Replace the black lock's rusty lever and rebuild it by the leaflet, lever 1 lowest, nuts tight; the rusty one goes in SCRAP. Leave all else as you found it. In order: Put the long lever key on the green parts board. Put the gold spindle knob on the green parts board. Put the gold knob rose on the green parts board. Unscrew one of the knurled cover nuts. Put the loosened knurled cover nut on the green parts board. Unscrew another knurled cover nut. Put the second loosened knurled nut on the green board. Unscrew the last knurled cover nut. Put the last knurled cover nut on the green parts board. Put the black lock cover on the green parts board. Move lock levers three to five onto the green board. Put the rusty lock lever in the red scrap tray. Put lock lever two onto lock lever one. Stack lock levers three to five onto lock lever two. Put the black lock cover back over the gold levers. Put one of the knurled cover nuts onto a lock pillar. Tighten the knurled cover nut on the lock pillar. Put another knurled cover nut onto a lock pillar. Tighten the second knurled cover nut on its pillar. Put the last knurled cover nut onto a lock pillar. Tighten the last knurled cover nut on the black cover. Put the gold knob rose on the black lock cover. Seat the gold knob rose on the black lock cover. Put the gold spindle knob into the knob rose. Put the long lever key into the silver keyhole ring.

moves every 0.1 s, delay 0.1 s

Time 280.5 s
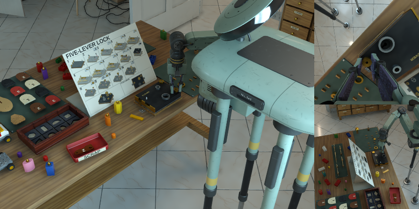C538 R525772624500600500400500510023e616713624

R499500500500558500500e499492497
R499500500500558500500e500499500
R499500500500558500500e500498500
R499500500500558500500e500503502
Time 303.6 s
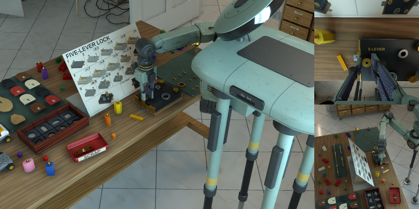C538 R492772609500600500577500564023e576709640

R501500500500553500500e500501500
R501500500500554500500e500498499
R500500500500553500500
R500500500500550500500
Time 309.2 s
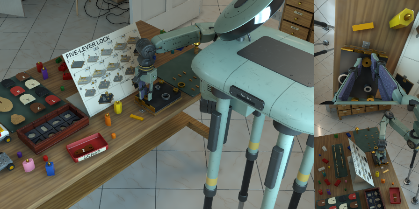C538 R492772609500600500423500564023e577709640

R500500500500559500500e500500500
R500500500500558500500e500502501
R500500500500559500500e500500500
R500500500500558500500e501496499
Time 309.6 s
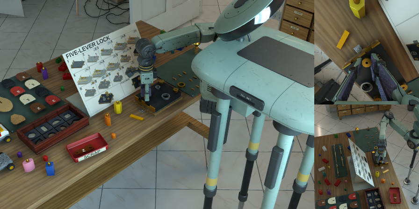C538 R492772609500600500506500600023e576709641

R500500500500558500500e501499500
R500500500500559500500e501499500
R500500500500557500500e501502501
R500500500500558500500e501499500
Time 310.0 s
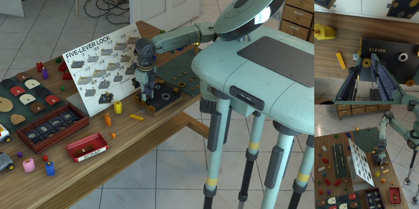C538 R492772609500600500571500571023e576709640

R500500500500558500500e501504502
R500500500500558500500
R500500500500558500500e501500500
R500500500500554500500e500498499
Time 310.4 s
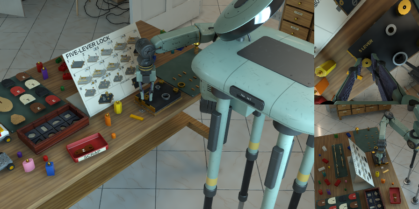C538 R492772609500600500600500495023e576708640

R500500500500536500500
hold
hold
hold
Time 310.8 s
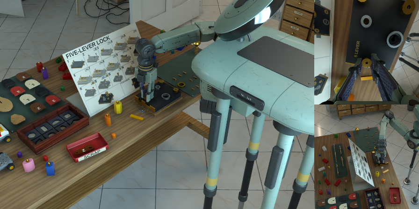C538 R492772609500600500584500446023e576707640

R500500499500499500510
R500500499500494500508
R500500500500475500500
R500500500500455500500e499521508
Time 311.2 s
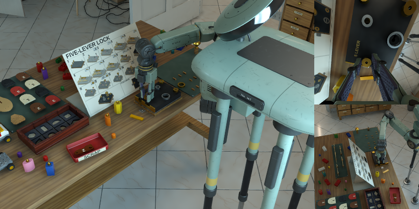C538 R492772609500600500588500452030e576707640

R500500500500444500500
R500500500500442500500
R500500500500441500500
R500500500500442500500
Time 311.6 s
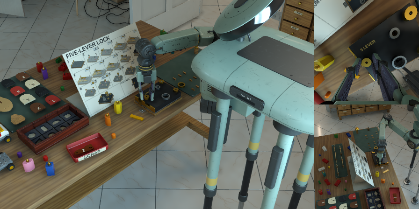C538 R492772609500600500596500527031e575716643

R500501500500441500500e496524506
R500500500500442500500
R500500500500441500500e499505501
R500500500500442500500
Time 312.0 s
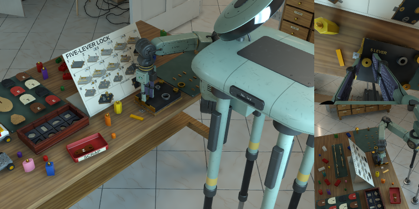C538 R492772609500600500543500590031e574725645

R500500500500443500500e498501500
R500500500500442500500e501498500
R500500500500442500500
R500500500500442500500e500500500
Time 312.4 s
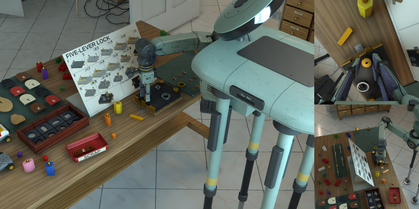C538 R492772609500600500463500593031e573725645

R500500500500442500500e501496499
R500500500500443500500
R500500500500442500500e501499500
R499500500500442500500e499499500
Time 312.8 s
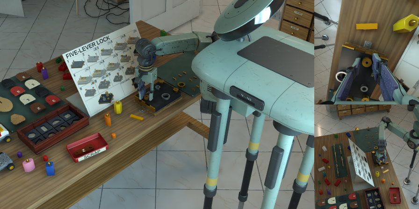C538 R492772609500600500406500535031e573725645

R500500500500442500500e499500500
R500500500500442500500e501499500
R500500501500443500500
R501500500500441500500e502500500
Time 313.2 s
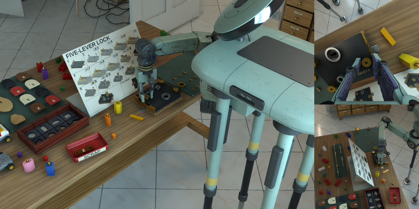C538 R492772609500600500411500455031e573725645

R500501500500442500500e500497499
R500500500500442500500
R500500499500441500500
R500500500500446500500
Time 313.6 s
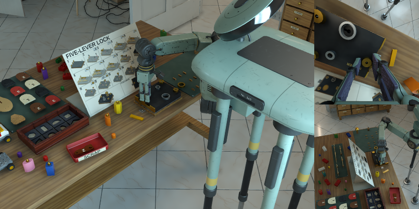C538 R492772609500600500473500404031e573726645

R500500500500465500500
R500500500500486500500
hold
hold
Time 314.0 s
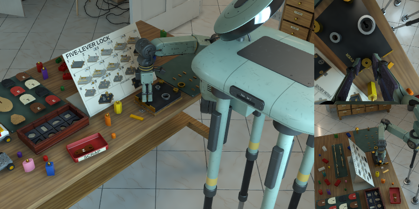C538 R492772609500600500515500401031e572731646

R500500500500501500483
R500500500500505500500
R500500500500524500500
R500500500500545500500
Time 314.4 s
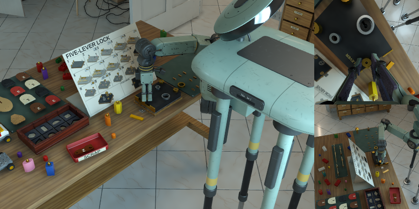C538 R492772609500600500508500400024e572731646

R500500500500556500500
R500500500500558500500
R500500500500558500500e505477495
R500500500500558500500
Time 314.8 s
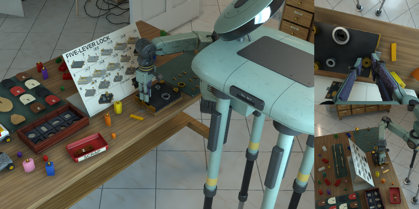C538 R492772609500600500436500423023e574724645

R500500500500558500500
R500500500500559500500
R500500500500559500500
R500500500500558500500
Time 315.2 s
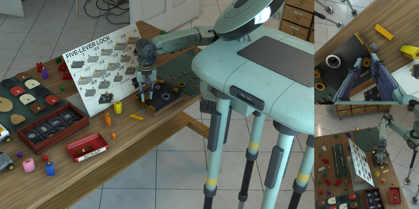C538 R492772609500600500400500496023e576715643

R500500500500559500500e501486495
R500500500500559500500e500492497
R500500500500557500500e499501500
R500500500500557500500e499500500
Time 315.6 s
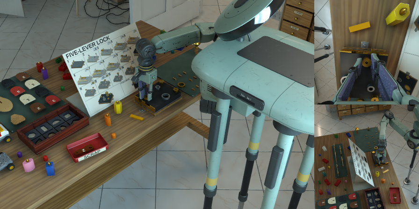C538 R492772609500600500430500571023e577709640

R500500500500559500500e499503501
R500500500500559500500e501501501
R500500500500559500500e500497499
R500500500500558500500e500499500
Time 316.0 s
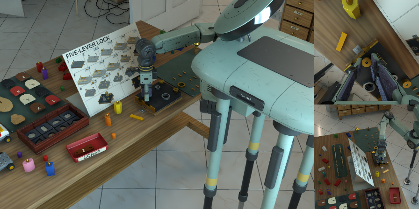C538 R492772609500600500505500600023e576709641

R500500500500559500500e502499500
R500500500500558500500e500503501
R500500500500559500500e501500500
R500500500500557500500e500503501
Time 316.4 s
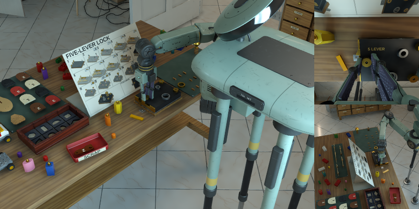C538 R492773609500600500578500563023e576709640

R500500500500558500500
R500500500500558500500e501500500
R500500500500559500500e501497499
R500500500500554500500
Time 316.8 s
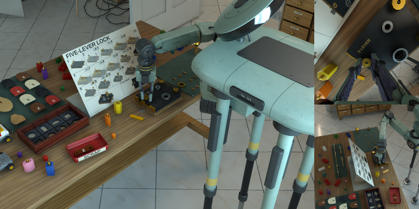C538 R492773609500600500599500485023e576708640

R500500500500536500500
hold
hold
hold
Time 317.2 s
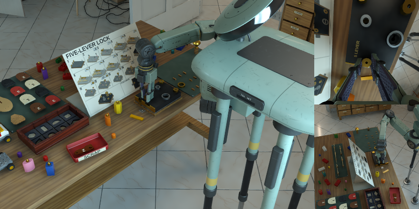C538 R492773609500600500584500446023e577704639

R500500500500499500510
R500500500500494500508e500505502
R500500500500475500500
R500500500500455500500
R500500500500445500500
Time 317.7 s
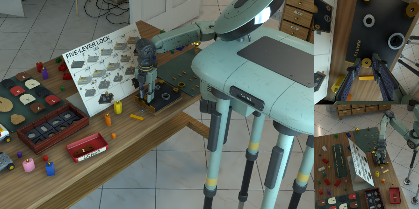C538 R492773609500600500591500459031e577707640

R500500500500442500500e497525509
R500500500500443500500
R500500500500442500500
R500500500501441500500
